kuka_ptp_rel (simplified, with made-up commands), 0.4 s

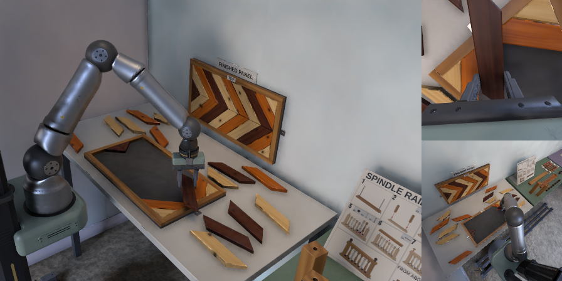R joints -5 32 -43 112 30 47 70, 450 -230 56, 0 0 -100, -83 56 0, 43. Torso joints 451. Base. Camera -322 -1102 888, 62 62 -49, 73 -68 6

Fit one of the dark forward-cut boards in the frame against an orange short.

PTP_REL {A1 -9.22, A2 4.32, A3 -0.58, A4 -4.23, A5 2.80, A6 1.80, A7 19.09}
GRIP(33.4)
